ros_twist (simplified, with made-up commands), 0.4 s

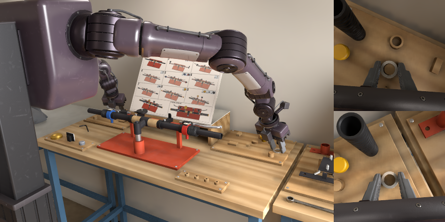R 629 -513 15, 41 -15 -90, -35 -94 0, 33. L 668 318 19, 41 15 -90, 34 -94 0, 33. Base. Camera -479 -784 545, 78 54 -32, 55 -83 -5

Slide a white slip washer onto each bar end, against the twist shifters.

right_twist: {linear: {x: 0.001, y: 0.000, z: 0.012}, angular: {x: 0.00, y: 0.00, z: 0.00}}
right_gripper: {position: 0.000}
left_twist: {linear: {x: 0.001, y: -0.001, z: 0.013}, angular: {x: 0.02, y: -0.01, z: 0.00}}
left_gripper: {position: 0.000}
cmd_vel: {linear: {x: 0.000, y: 0.000}, angular: {z: 0.000}}
